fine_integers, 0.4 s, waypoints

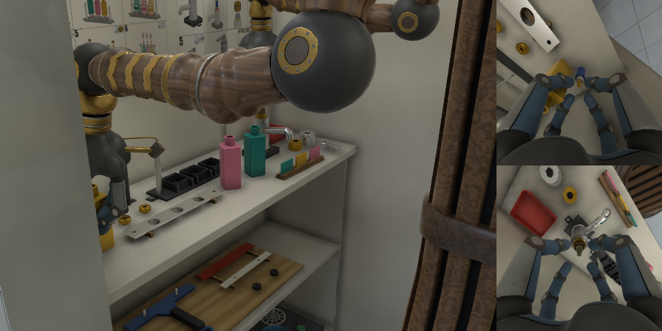R 617 -233 1038, 0 0 -100, -6 100 0, 54, tips 0 -37 179, 37 0 178, 0 37 178, -37 0 179. L 476 427 943, 15 7 -99, -97 -20 -16, 35, tips 0 27 179, 27 0 179, 0 -27 179, -27 0 179. Base. Camera -252 820 1354, 61 -70 -37, -75 -66 -1
61734,-23299,103764,1017,-31359,20,5420,0,-3683,17889,3699,-12,17840,28,3696,17840,-3679,40,17897,47628,42688,94269,-23228,18784,-1041,3484,0,2725,17914,2720,9,17899,1,-2719,17897,-2684,12,17887,0,0,0

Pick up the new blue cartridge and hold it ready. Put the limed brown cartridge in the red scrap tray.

61709,-23321,102966,973,-31436,88,5071,0,-3383,17889,3499,-12,17940,28,3496,17940,-3379,40,17897,47610,42651,93595,-23227,18784,-1036,3471,0,2742,17954,2749,0,17912,0,-2754,17912,-2760,-1,17910,3,1,-1
